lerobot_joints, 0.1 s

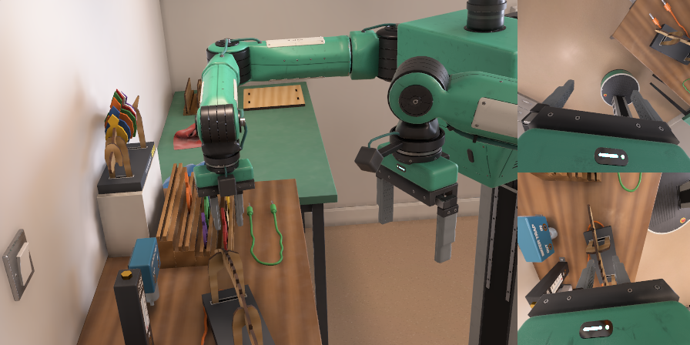R joints 92 29 -92 93 -89 88 -10, 614 -102 211, 1 0 -100, -96 27 -1, 34. L joints 114 62 -96 107 -74 101 -135, 528 348 374, 0 -1 -100, -1 -100 1, 110. Torso joints 711. Camera 1054 951 852, -40 -81 -43, -88 47 -7
{"right_j1.pos": 91.7, "right_j2.pos": 29.2, "right_j3.pos": -92.2, "right_j4.pos": 93.4, "right_j5.pos": -89.0, "right_j6.pos": 88.1, "right_j7.pos": -10.3, "right_grip.pos": 31, "left_j1.pos": 114.3, "left_j2.pos": 62.2, "left_j3.pos": -95.5, "left_j4.pos": 107.0, "left_j5.pos": -74.1, "left_j6.pos": 101.3, "left_j7.pos": -134.5, "left_grip.pos": 100, "t1.pos": 710.7}

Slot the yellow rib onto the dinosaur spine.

{"right_j1.pos": 91.8, "right_j2.pos": 36.4, "right_j3.pos": -92.8, "right_j4.pos": 99.6, "right_j5.pos": -88.8, "right_j6.pos": 88.2, "right_j7.pos": -9.9, "right_grip.pos": 31, "left_j1.pos": 114.1, "left_j2.pos": 62.4, "left_j3.pos": -95.6, "left_j4.pos": 107.1, "left_j5.pos": -74.3, "left_j6.pos": 101.0, "left_j7.pos": -134.6, "left_grip.pos": 100, "t1.pos": 713.4}
